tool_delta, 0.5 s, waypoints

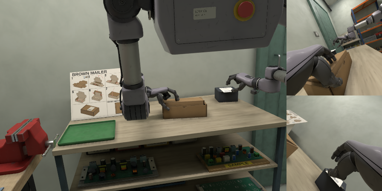R 491 297 1201, -39 60 70, -38 -80 46, 31, tips 15 24 124, 23 70 126, 5 70 125, -11 40 66, -27 38 59. L 128 332 1069, 60 80 1, -72 54 -43, 58, tips 15 -10 124, 24 -83 125, 5 -83 125, -11 -40 66, -27 -38 59. Base. Camera 1268, -2 25 97, 100 8 0

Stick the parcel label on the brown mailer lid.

R500500500500500500501t500500500i500500500m500500500r500500500l500501500 L500503506500500500499t500499500i500500500m500500500r500500500
